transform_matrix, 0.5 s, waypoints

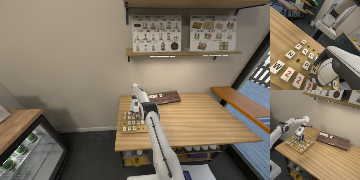R 661 74 40, -1 0 -100, -100 0 1, 16, tips 22 40 176, 22 95 178, 9 62 99, -14 57 89, -30 57 80. Base. Camera 31 151 805, 82 -6 -57, -7 -100 0
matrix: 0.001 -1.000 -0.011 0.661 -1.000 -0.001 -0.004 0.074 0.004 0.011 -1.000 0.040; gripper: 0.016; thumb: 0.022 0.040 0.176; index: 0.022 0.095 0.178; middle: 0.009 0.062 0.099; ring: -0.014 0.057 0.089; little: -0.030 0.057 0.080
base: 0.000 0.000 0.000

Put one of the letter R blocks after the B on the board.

matrix: 0.037 -0.999 -0.002 0.664 -0.999 -0.037 0.040 0.073 -0.040 0.001 -0.999 0.081; gripper: 0.001; thumb: 0.023 0.052 0.173; index: 0.023 0.083 0.175; middle: 0.009 0.062 0.091; ring: -0.014 0.059 0.081; little: -0.030 0.058 0.074
